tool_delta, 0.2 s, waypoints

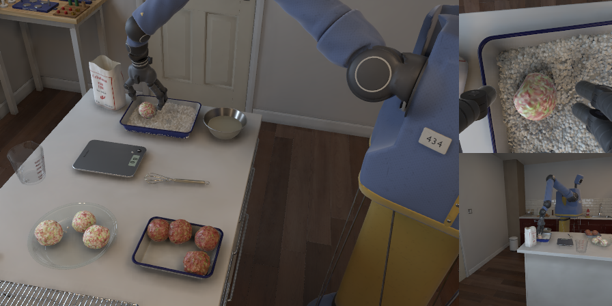R -275 909 1450, 5 98 19, 95 1 -32, 98, tips 0 -61 176, 15 60 178, -15 59 178. Base. Camera 1890, 4 62 78, 100 -6 0

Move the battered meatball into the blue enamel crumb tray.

R499499500505528485501t500500500i500499500m500500500 B500500500
